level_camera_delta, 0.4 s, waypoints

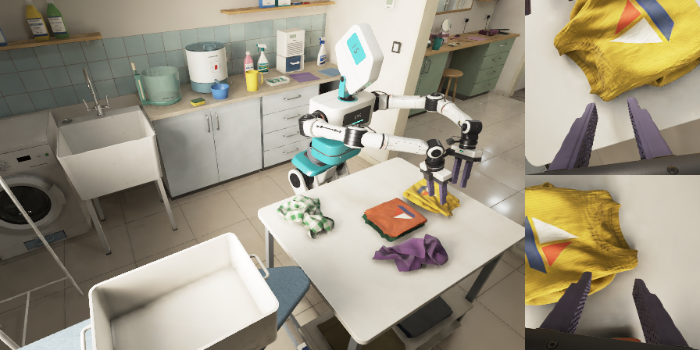R 742 864 1037, 33 94 -2, 26 -11 -96, 57. L 886 864 1137, -5 96 -29, -19 27 94, 42. Base. Camera 952, -1 57 82, 100 3 0

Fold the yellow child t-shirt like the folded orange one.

R478500497519553494500 L503501519492551488503 B500500500
